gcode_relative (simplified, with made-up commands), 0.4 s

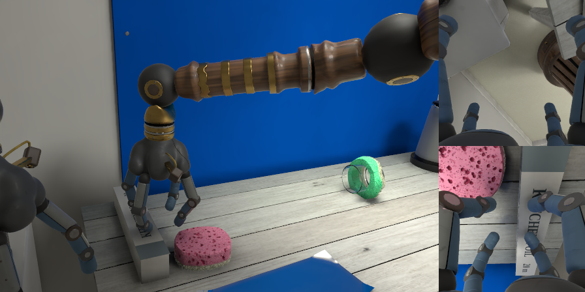R 815 -154 72, 6 -1 -100, 89 45 5, 72, tips 0 -46 179, 45 1 178, 0 45 178, -46 0 179. L 653 179 141, 0 0 -100, 0 -100 0, 195, tips 0 110 179, 110 0 179, 0 -110 179, -110 0 179. Camera 223 224 455, 70 -65 -31, -67 -74 3

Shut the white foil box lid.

T1 G91 G1 X-0.7 Y-0.8 Z17.6 A0.0 B0.0 C0.0 S102.6
T1 M100 (thumb) 0.0 -17.6 -0.1
T1 M100 (index) 21.8 -1.1 0.0
T1 M100 (middle) 0.1 17.2 -0.8
T1 M100 (ring) -18.1 0.2 0.2
T2 G91 G1 X0.4 Y-0.3 Z-0.2
